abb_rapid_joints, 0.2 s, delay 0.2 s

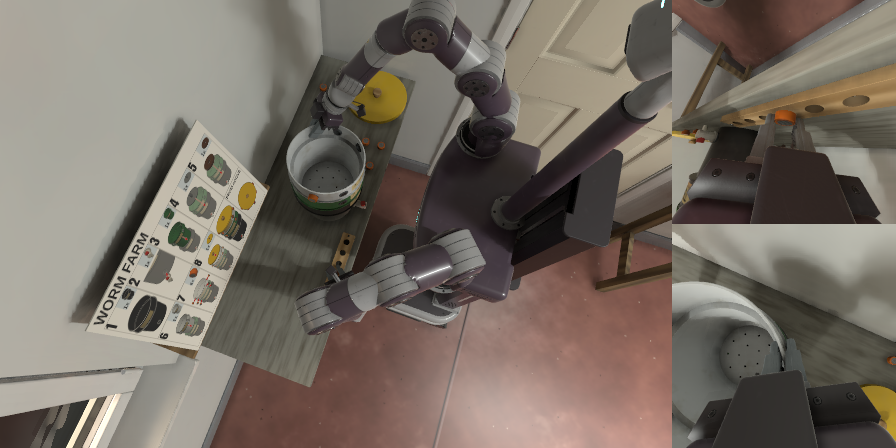R joints -4 31 11 112 -93 -15 65, 516 -95 282, 40 29 -87, 59 -81 1, 10. L joints 41 79 12 115 -59 -48 143, 333 238 31, 46 -45 -77, 71 71 1, 26. Torso joints 806. Base. Camera 225 455 1310, 12 -28 -95, -94 -35 -2
T_ROB_R: MoveAbsJ [-4.5,30.7,10.6,111.9,-92.5,-14.8,64.6], vmax, fine, tool0;
T_ROB_R: g_MoveTo 9.5;
T_ROB_L: MoveAbsJ [41.5,79.2,11.8,115.4,-59.0,-48.4,142.6], vmax, fine, tool0;
T_ROB_L: g_MoveTo 26.3;
Set_torso [805.8];
Set_base [0.0,0.0,0.0];

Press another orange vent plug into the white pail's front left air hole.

T_ROB_R: MoveAbsJ [-4.3,30.8,10.4,112.0,-92.9,-15.2,65.0], vmax, fine, tool0;
T_ROB_R: g_MoveTo 0.1;
T_ROB_L: MoveAbsJ [41.4,77.9,12.1,116.7,-58.8,-48.5,142.1], vmax, fine, tool0;
T_ROB_L: g_MoveTo 0.0;
Set_base [0.2,0.2,0.0];
